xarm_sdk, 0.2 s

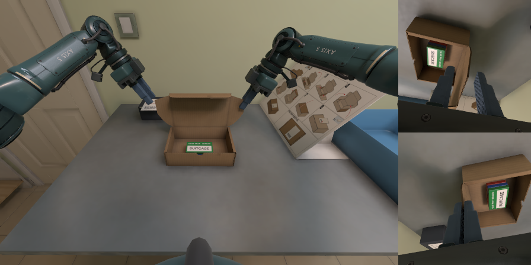R 602 -152 162, 4 42 -91, -100 -1 -5, 2. L 597 165 191, 3 -48 -88, 100 2 2, 30. Base. Head 0 38. Camera 116 0 416, 79 0 -61, 0 -100 0
right.set_servo_cartesian([602.2, -152.4, 161.8, -177.0, 24.9, -88.3])
right.set_gripper_position(16)
left.set_servo_cartesian([597.4, 165.1, 190.9, 178.4, 28.5, 90.6])
left.set_gripper_position(229)
base.move(0.0, 0.0, 0.0)
head.move(0.0, 37.7)

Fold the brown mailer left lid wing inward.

right.set_servo_cartesian([602.2, -152.3, 162.0, -177.0, 25.0, -88.2])
right.set_gripper_position(0)
left.set_servo_cartesian([599.3, 150.6, 164.2, 177.3, 25.5, 89.1])
